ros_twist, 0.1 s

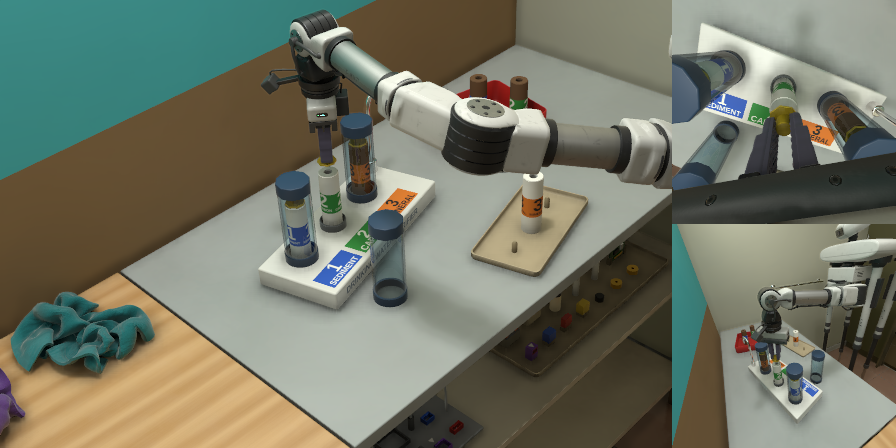R 819 245 1048, 1 0 -100, 74 -67 1, 14. Base. Camera -278 1194 1949, 61 -53 -59, -70 -71 -8

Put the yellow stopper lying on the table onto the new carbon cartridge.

twist: {linear: {x: 0.001, y: 0.001, z: -0.032}, angular: {x: 0.00, y: 0.00, z: 0.00}}
gripper: {position: 0.001}
cmd_vel: {linear: {x: 0.000, y: 0.000}, angular: {z: 0.00}}
